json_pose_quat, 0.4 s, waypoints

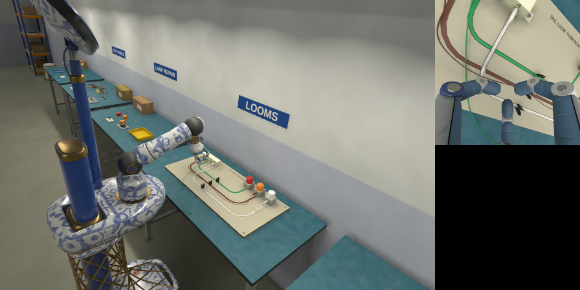R 588 157 127, 26 -13 -96, 2 -99 14, 23, tips 0 -20 133, 17 10 133, -17 10 133. Base. Camera -325 -1015 1022, 59 66 -46, 77 -64 6
{"arm": {"position": [0.588, 0.157, 0.127], "rotation": [0.067, 0.989, 0.017, 0.130], "gripper": 0.023, "thumb": [0.000, -0.020, 0.133], "index": [0.017, 0.010, 0.133], "middle": [-0.017, 0.010, 0.133]}, "base": [0.000, 0.000, 0.000]}

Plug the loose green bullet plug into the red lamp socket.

{"arm": {"position": [0.501, 0.070, 0.110], "rotation": [0.128, 0.964, -0.185, 0.142]}}
